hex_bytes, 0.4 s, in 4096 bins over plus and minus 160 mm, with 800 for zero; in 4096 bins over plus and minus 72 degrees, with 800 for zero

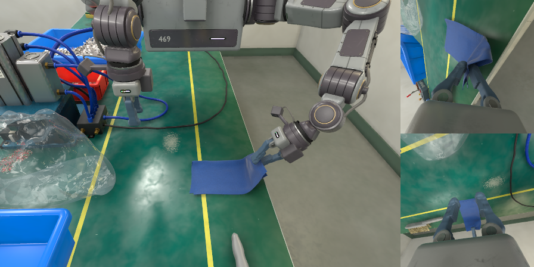R -134 310 413, 0 100 0, -7 0 100, 29. L 152 430 392, -69 72 -4, 72 69 5, 2. Base. Camera 494, 1 66 75, 100 -2 0

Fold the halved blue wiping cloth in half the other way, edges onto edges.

8008008008008008009808046248975A4806815FFF800800800
